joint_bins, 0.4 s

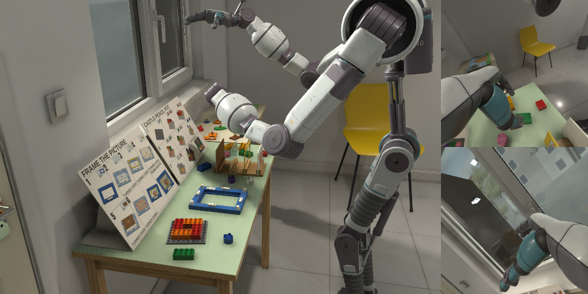R joints 55 20 -11 92 74 -55 43, 822 -78 1348, 7 97 -21, 98 -3 19, 119, tips 21 -14 152, 30 130 154, 6 130 155. L joints 40 14 -32 86 68 -91 -39, 589 -28 869, -31 -7 -95, -14 99 -2, 38, tips 21 -18 153, 21 -98 155, 9 -54 93. Torso joints 558. Camera -134 1556 1510, 44 -81 -38, -89 -46 -3

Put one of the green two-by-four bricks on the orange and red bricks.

128 128 128 129 127 128 129 255 128 128 128 128 128 128 128 128 128 142 124 104 83 146 126 71 81 128 128 128 128 128 128 128 128 128 128
